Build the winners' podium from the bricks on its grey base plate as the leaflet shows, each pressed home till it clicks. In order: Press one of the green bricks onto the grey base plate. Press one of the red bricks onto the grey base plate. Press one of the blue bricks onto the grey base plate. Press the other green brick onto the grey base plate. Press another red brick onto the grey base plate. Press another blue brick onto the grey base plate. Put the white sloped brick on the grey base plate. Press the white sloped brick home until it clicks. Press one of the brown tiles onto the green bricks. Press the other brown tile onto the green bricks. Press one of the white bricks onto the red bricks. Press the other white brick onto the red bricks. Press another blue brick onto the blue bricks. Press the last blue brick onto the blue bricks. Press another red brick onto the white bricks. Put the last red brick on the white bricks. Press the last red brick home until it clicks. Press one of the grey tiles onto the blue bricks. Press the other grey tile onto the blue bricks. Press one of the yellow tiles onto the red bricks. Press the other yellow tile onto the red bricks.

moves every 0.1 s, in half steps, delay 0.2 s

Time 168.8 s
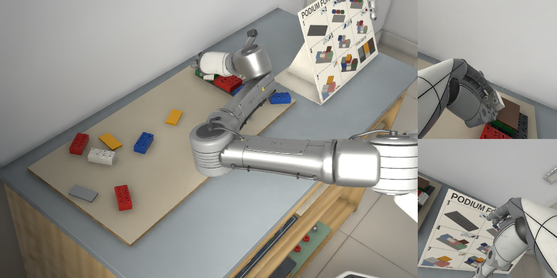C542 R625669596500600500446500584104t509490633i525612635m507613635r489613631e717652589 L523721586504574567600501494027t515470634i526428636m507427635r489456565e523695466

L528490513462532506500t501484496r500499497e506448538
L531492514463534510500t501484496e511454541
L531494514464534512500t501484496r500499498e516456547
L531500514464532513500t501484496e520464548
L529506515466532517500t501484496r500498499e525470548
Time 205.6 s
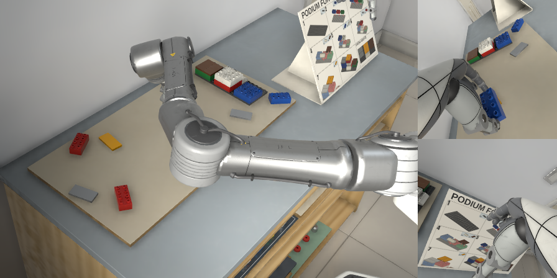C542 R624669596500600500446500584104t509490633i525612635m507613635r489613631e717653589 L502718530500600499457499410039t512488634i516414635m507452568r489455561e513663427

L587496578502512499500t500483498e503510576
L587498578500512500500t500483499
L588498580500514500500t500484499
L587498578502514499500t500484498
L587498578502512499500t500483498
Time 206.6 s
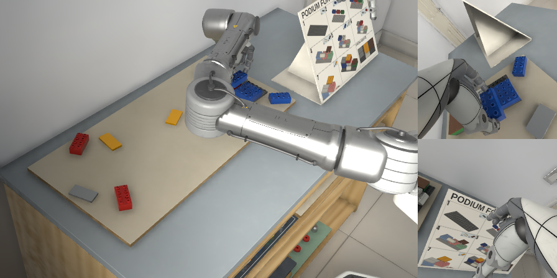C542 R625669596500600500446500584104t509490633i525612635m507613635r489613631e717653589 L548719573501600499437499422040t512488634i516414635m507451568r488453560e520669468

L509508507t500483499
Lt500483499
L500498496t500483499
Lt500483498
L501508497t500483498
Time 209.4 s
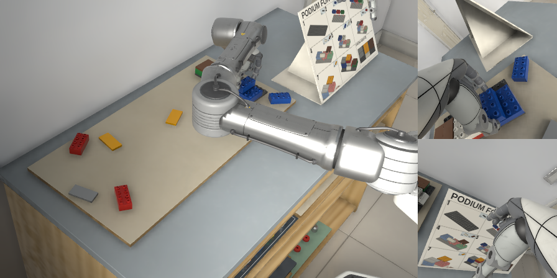C542 R625669596500600500446500584104t509490633i525612635m507613635r489613631e717653589 L551728576501600500436500423040t512489634i516415635m507451568r488453560e522675472

L501536497t502462493i504533492
L501538497t503463493m500500499
Lt503463493
L501520497t503463493
Lt503463493
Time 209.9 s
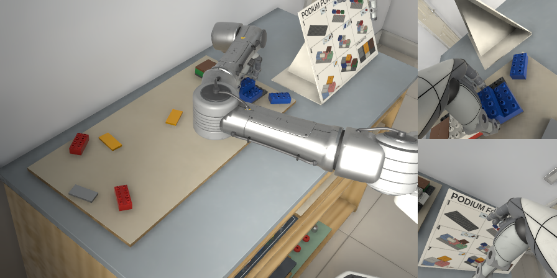C542 R625669596500600500446500584104t509490633i525612635m507613635r489613631e717653589 L551731576500600500436500423039t512489634i516416635m507451568r488453560e522677472

Lt503463493
L501514497t501481498i502517497
L501502497t500499500i500501500e501494504
L501496497t500501500i500499500
L501496497
L501482497t500501500
L501456497i500499500
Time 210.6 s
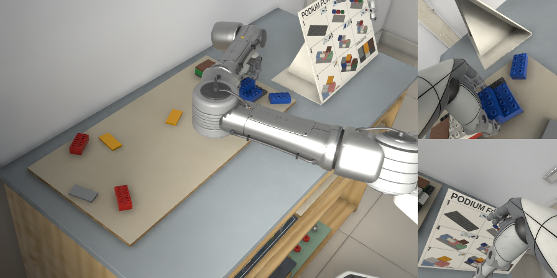C542 R624670596500600500446500584104t509490633i525612635m507613635r489613631e717653589 L551731576501600499436500424043t512491634i516414635m507451568r488453560e522675472

L513442495500508500500t499504500i500495500m500500501
L533446492500522500500t499506500i500489500m500501506r500502505
L554462490500534500500t499504500i500491500r500501505
L570480488500542500500t500501500m500500506r500501506
L578496485500546500500t500498500m500500506r501501506
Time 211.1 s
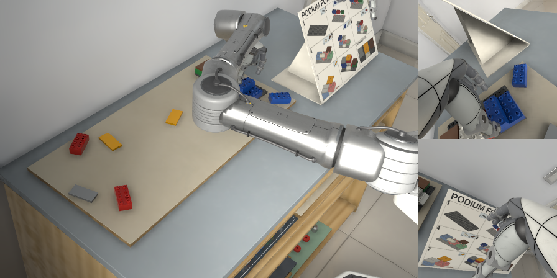C542 R625669596500600500446500584104t509490633i525612635m507613635r489613631e717653589 L558720575501600500425500434052t511497634i516404635m507452572r489455564e523671474

L578506485500546500500m500500506
L570518486500542500500m500501504r501502504e524514540
L553532488500538500500m500501502r500501502
L535538491500532500500
L518536495500524500500
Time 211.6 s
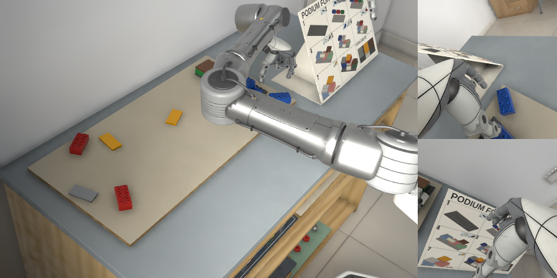C542 R625669596500600500446500584104t509490633i525612635m507613635r489613631e717653589 L576723572500600500405500469050t511495634i516404635m507453580r490457571e528674483

L507526497500516500500
L503512497500508500500
hold
hold
hold
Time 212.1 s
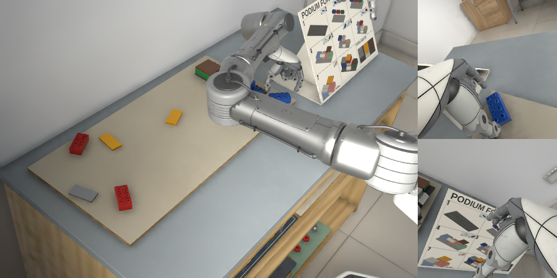C542 R625669596500600500446500584104t509490633i525612635m507613635r489613631e717653589 L579729571500600500402500482050t511495634i516404635m507453580r489457571e530678486

hold
hold
L497500497
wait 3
L501516497
L501532497
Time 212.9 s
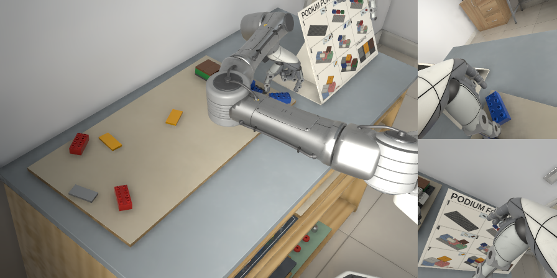C542 R625669596500600500446500584104t509490633i525612635m507613635r489613631e717653589 L578729571500600500402500482050t511495634i516404635m507453580r489457571e530678486

L499530498
L499516498
L501506497500500500500
hold
hold
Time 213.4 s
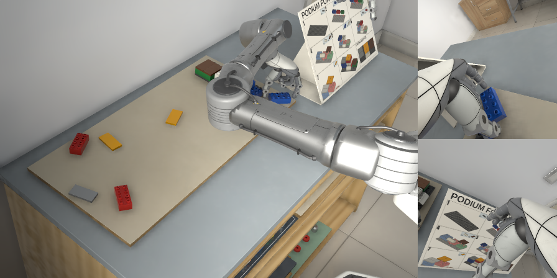C542 R625669596500600500446500584104t509490633i525612635m507613635r489613631e717653589 L578735571500600500402500482050t511495634i516404635m507453580r489457571e530682486

hold
Lt500496500i500505500
Lt501495500i500507500
Lt501495500i500507500
Lt501496500i500507500
Lt501496500i500506500
Lt500501500i500500501
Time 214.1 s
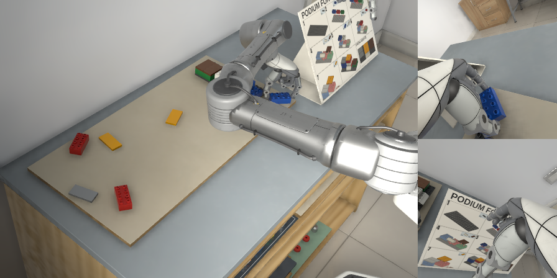C542 R625669596500600500446500584104t509490633i525612635m507613635r489613631e717653589 L578735571500600500402500482041t512490634i516411635m507453580r489457571e530682486

Lt500495500i501505500r500500499
Lt500488499i501511499m500500497r500500497
Lt501483499i502516498
Lt501484499i501515498m500500496r500500497
L501486497t501483499i501516498m500500497r500500497
L501462497t501484499m500500497r500500497e500476504
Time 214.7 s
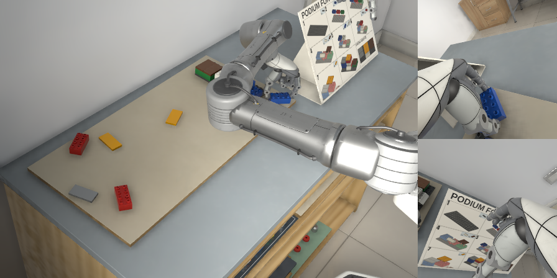C542 R625669596500600500446500584104t509490633i525612635m507613635r489613631e717653589 L578735571500600500402500482039t512488634i517414635m507453577r489457568e530682486

L497442497500488500500t501484498m500500497r500500497
L488434496500468500500t501484498m500500497r500499497
L473440495500456500500t501484498m500500497r500499497
L455454494500452500500t501484499m500500497r500499497
L440472495500452500500t501484499m500500497r500499498
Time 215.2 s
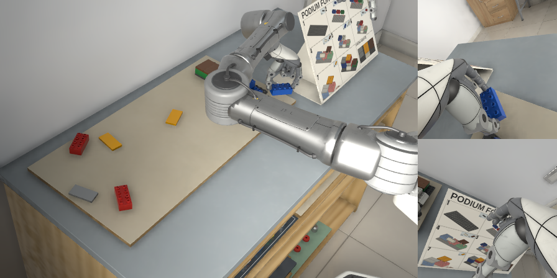C542 R625669596500600500446500584104t509490633i525612635m507613635r489613631e717653589 L575722571499600500407499462039t512488634i516414635m507453572r489456563e526673481

L434490495502452499500t501484499m500499498r500499498
L440506495502456499500t501484498m500499498r500499499e479492457
L451518495500462500500t501484498m500499499r500498499
L469518497500474500500t501484498m500499499
L486510497500488500500t501484498
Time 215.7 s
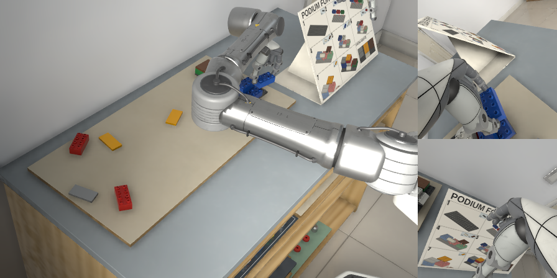C542 R624669596500600500446500584104t509490633i525612635m507613635r489613631e717653589 L559720570500600500431500428039t512488634i516414635m507452568r489454560e520669469

Lt501484499
Lt501484499
L504498499503500501500t501484499
Lt501484498
L501498497500500500500t501484498
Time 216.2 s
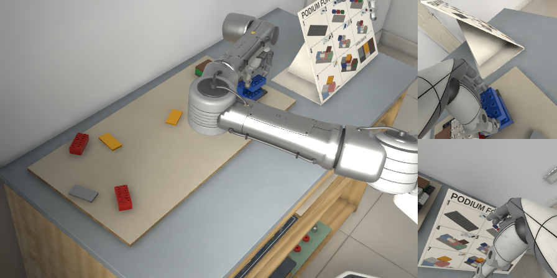C542 R625669596500600500446500584104t509490633i525612635m507613635r489613631e717653589 L558722570500600500435500424039t512488634i516414635m507451568r489453560e519670467

L499508498t501484498
L498526501500498500500t501484499
L496532501t501484499
L494524500t501484499
L494514500501500502500t501484498
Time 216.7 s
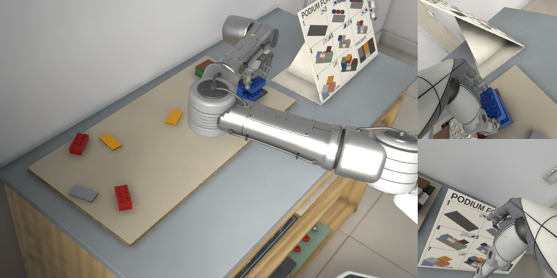C542 R625669596500600500446500584104t509490633i525612635m507613635r489613631e717653589 L557725570500600500436500423039t512488634i516414635m507451568r489453560e520672467

L498504501t501484498
L503500501t501484498
L503500503t501484499
L503500503t501483498
L503500503t501483498
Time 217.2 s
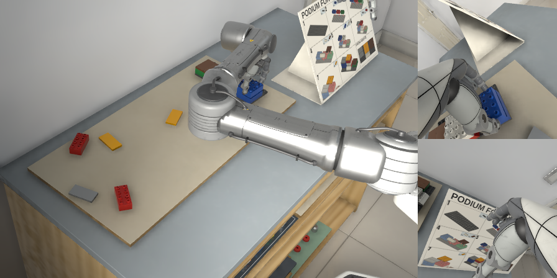C542 R625669596500600500446500584104t509490633i525612635m507613635r489613631e717653589 L557728571499600500436500423040t512488634i516414635m507451568r489453560e520673468

Lt501483498
L501500497t501483499
Lt501483499
L499500496t501483499
L499502496t501483498
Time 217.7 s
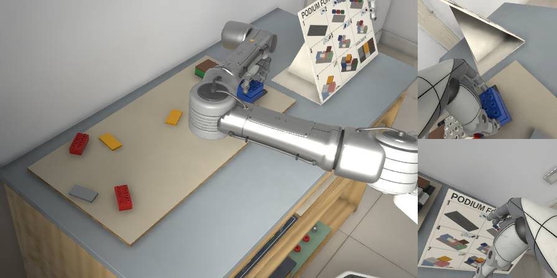C542 R625669596500600500446500584104t509490633i525612635m507613635r489613631e717653589 L557728571499600500436500423040t512488634i516414635m507451568r489453560e520674468

L500506496t501483498
L501506497t501484498
Lt501484499
Lt501484499
Lt501484499
Lt501484499
L499510498t502474497i503525496m500500501r500501501
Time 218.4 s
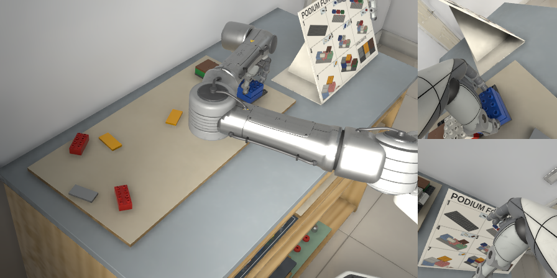C542 R625669596500600500446500584104t509490633i525612635m507613635r489613631e717653589 L557728571499600500436500423040t512488634i516414635m507451568r489453560e520674468

L499518498t503465493i504533492
L500528496t503465493i504534492
L500536496t503464493m500500499r500500499
L500538496t503464493
Lt503464493i503534491
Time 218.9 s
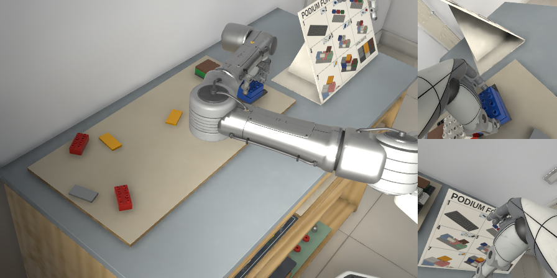C542 R625669596500600500446500584104t509490633i525612635m507613635r489613631e717653589 L557731571499600501436500423039t512488634i518415635m507451568r489454560e520675468

L500522496t503464493
Lt503465493
Lt503465493
L501504497t501482498i500518497
L501500497t500499500i500501500
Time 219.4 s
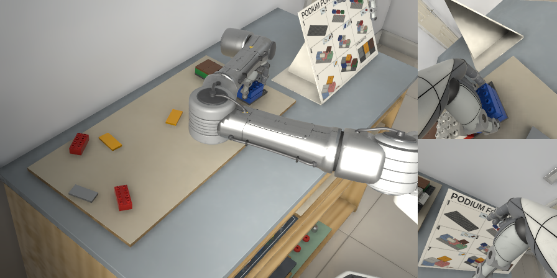C542 R625669596500600500446500584104t509490633i525612635m507613635r489613631e717653589 L557733571499600501436500423038t512488634i518415635m507451568r489454560e520677468

L500498496t500501500i501500500
Li501500500
L501486497i500501500
L501466497t500501500i500501500e501476508
L501450497t499504500i500496500m500500501r500500501e502470506
L501446497t499507500i499490500m500501506r500502505
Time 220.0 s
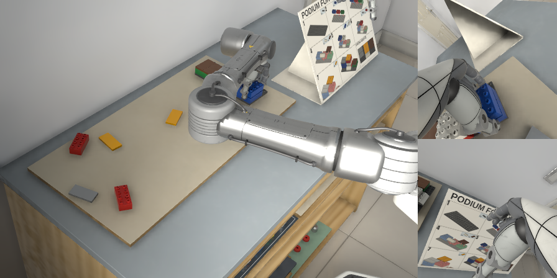C542 R624669596500600500446500584104t509490633i525612635m507613635r489613631e717653589 L557731571499600500436500423042t512490634i518412635m507451568r489454560e520674468

L502458499t499506500m500502508r500501506
L501484497t500502500i499495500m500502508r500501506
L500494500t500499500i499500500m500500506r500501506
Lm500499504r500501505
Lm500499503
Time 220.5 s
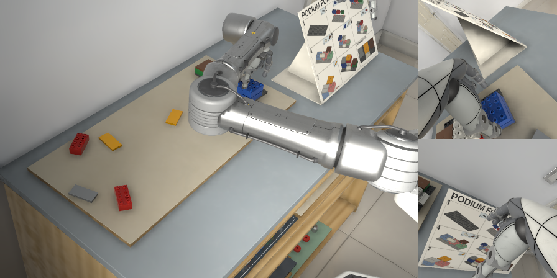C542 R624669596500600500446500584104t509490633i525612635m507613635r489613631e717652589 L557722571499600500436500423051t511496634i517403635m507454577r489456568e520670468

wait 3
L502498499
hold
hold
L501498497
Lt500499500i500503500
L499500496499502498500t501495500i500506500
L498502494t501492500i500509500
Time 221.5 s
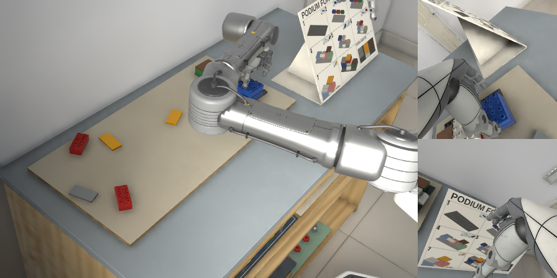C542 R625669596500600500446500584104t509490633i525612635m507613635r489613631e717652589 L557722571499600500436500423050t511495634i516404635m507453580r489456571e520670468

L499500496500502500500t502490500i500510500
Lt502489500i500511500
Lt502490500i500511500
Lt501492500i500511500
Lt501493500i500511500
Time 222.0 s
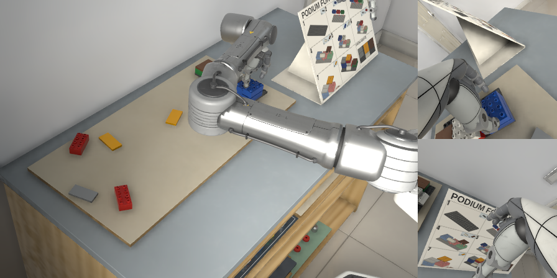C542 R625669596500600500446500584104t509490633i525612635m507613635r489613631e717652589 L556722571500600500435500424031t513482634i516418635m507453580r489456571e520670468

Lt501493500i500507500
Lt501491500i500505500
Lt500499499i500503499
Lt501489497i502515496m500500498r500500499
Lt500500501i500501500m499500500r500500501
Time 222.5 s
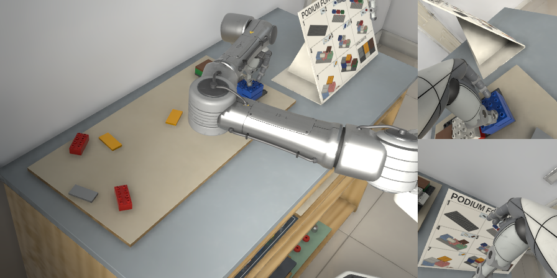C542 R625669596500600500446500584104t509490633i525612635m507613635r489613631e717652589 L556722571500600500435500424013t515470634i517431635m507453580r489456571e520670468

Lt500499501m500500501
Lt500501501
Lt501492498i501507498m500500499r500500499
Lt500499500i500499500m500501500r500501500
Lt500497500i500502500
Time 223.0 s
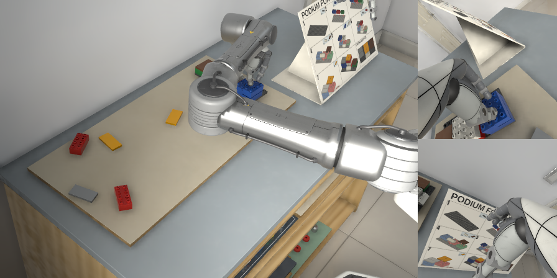C542 R625669596500600500446500584104t509490633i525612635m507613635r489613631e717652589 L556722571500600500435500424009t516468634i517433635m507453580r489456572e520670468

Lt500492498i501506498m500500497r500500497
Lt499500500i500499500m500499500r500499500
L501500497t499504501i499495501m500500501r500500501
L501510497r500500502
L499518498
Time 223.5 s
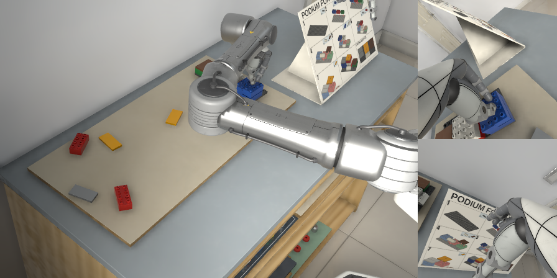C542 R625669596500600500446500584104t509490633i525612635m507613635r489613631e717652589 L556722571500600500435500424000t517462633i518438634m507453579r489456570e520670468

L497514499
L497504497
L497500499
L500500500
L503500501
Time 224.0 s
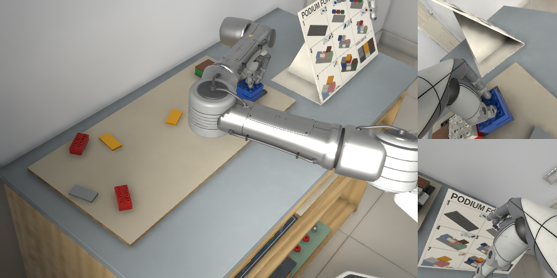C542 R625669596500600500446500584104t509490633i525612635m507613635r489613631e717652589 L556725571500600500435500424006t516465634i517433635m507453581r489456571e520672468

L503498501t500503501
L503498501
L504498500
L502498499
L499500496
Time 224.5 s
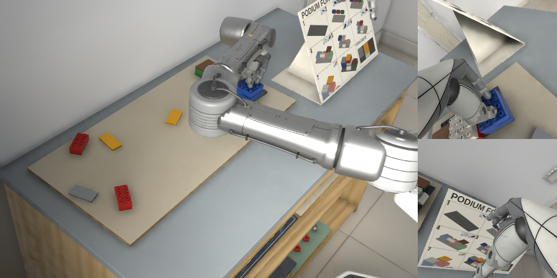C542 R625669596500600500446500584104t509490633i525612635m507613635r489613631e717652589 L556725572500600500435500424007t516467634i517433635m507453581r489456571e520672468

hold
L500502496t500501500i499498501
L500510496i500499501
L500516496
L501526497
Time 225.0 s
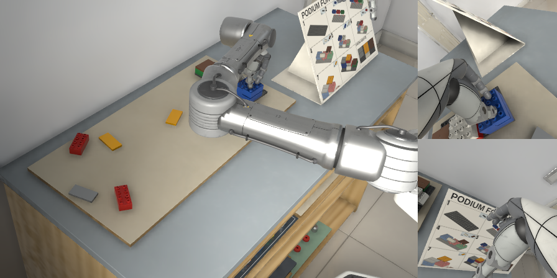C542 R625669596500600500446500584104t509490633i525612635m507613635r489613631e717652589 L556725571500600500435500424007t516466634i517433635m507453581r489456571e520672468

L501534497
L499534496i500497500
Li499496501
Lt500502501
Li499496501
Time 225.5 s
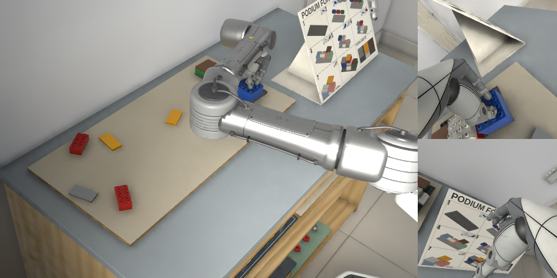C542 R625669596500600500446500584104t509490633i525612635m507613635r489613631e717652589 L556726571500600501435500424006t516466634i517434635m507453581r489456571e520673468

L499524496t499505501i499493501
L499502496t499507501i499490501
L499474496t499509501i499489501
L501452497t498510501i498489501
L503448497t499505500i499495500
L503468497t500499500i500502500e500480504
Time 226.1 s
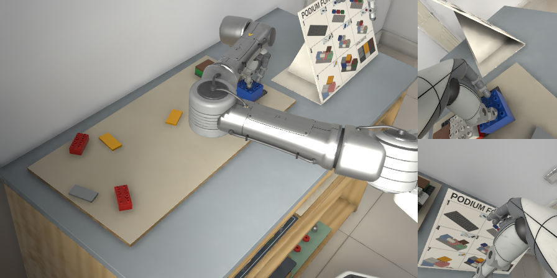C542 R624670596500600500446500584104t509490633i525612635m507613635r489613631e717652589 L556722571500600500435500424019t515473635i516424636m507453581r489456571e520671468

Lt501497500i501505500
Lt501497500
L501500497
hold
Lt499503500i500494501m499500504
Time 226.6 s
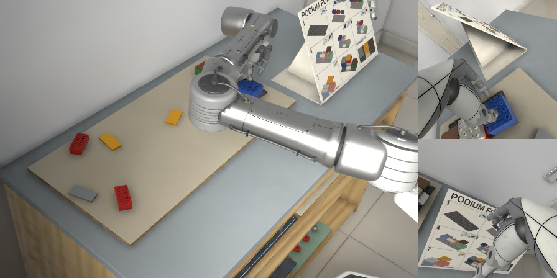C542 R624669596500600500446500584104t509490633i525612635m507613635r489613631e717652589 L556718571500600500435500424015t515471635i517427636m507453580r489456571e520668468

Lt497515502i500484502m499494524
Lt495528501i503471501m498471546
Lt495530499i507471499m498447547
Lt496524496i506479497m499443529
Li506488497m503467508
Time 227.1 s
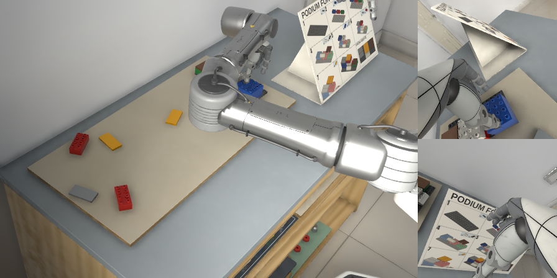C542 R625669596500600500446500584104t509490633i525612635m507613635r489613631e717652589 L556718571500600500435500424079t510501635i521396637m504415632r489456571e520668468

Lm502482500
hold
Lt500501500
hold
hold
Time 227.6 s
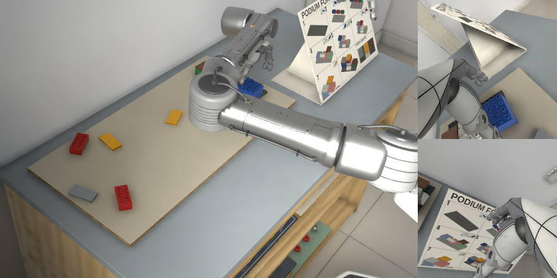C542 R625669596500600500446500584104t509490633i525612635m507613635r489613631e717652589 L556718571500600500435500424104t509510633i525388635m506388635r489456571e520668468

L477488485500486500500t501495501i500505501m501503500
L450480470500472500500t501492501i500508501m501506501
L425482454500462500500t502489501i500511501m500509501
L409490447500456500500t502489500i500510500m500511500
L401496443500452500500t502490500i500510500m500511500
L401498441500452500500t502490500i500510500m500511500e486488424
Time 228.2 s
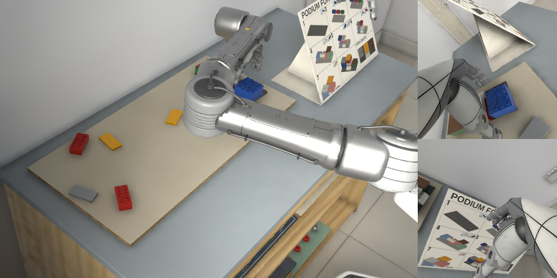C542 R625669596500600500446500584104t509490633i525612635m507613635r489613631e717652589 L544715564500600500453500412088t510500634i525398636m507395636r489456571e515665454

L401500441500452500500t502490500i500511500m500511500e491486424
L401498441500452500500t502489500i500511500m500511500e495486436
L401498441500452500500t502490500i500511500m500511500
L401498441501450502500t500497500i500504500m500505500
L401500443499450503500t500498500i500504500m500505500
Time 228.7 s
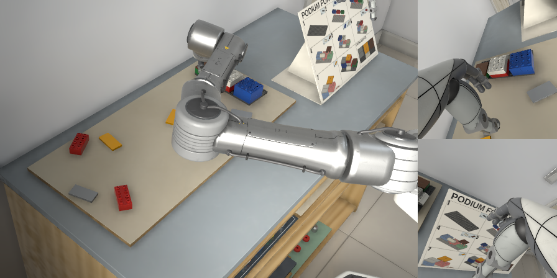C542 R624669596500600500446500584104t509490633i525612635m507613635r489613631e717652589 L513715547501600500502500400051t513483634i525416636m507415636r489456571e513661433

L400498444499452503500t500502500i500501500m500501500
L401498443500452500500t500494499i500505499m500504499r500500499
L401498441500452500500t500499500i500501500m500501500r500501500
L401498441499452503500t500499500m500501500r500501500e502496482
L401498443499450503500t500500501r500500501e502494489
